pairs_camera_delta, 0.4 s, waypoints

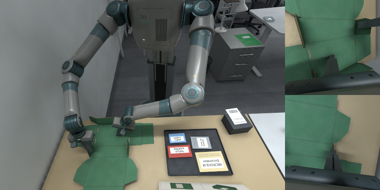R -322 335 867, 8 77 64, -100 5 6, 2. L -165 261 955, -37 61 70, -93 -26 -26, 0. Base. Camera 883, -9 -66 -74

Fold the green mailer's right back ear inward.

R: position x=-3 y=-19 z=+5 rotation rx=-19.1 ry=+1.3 rz=+1.1 grip=-2 | L: position x=+3 y=+13 z=+14 rotation rx=-0.1 ry=+0.7 rz=-0.7 grip=+1 | base forward=+0 left=+0 turn_left=+0.0
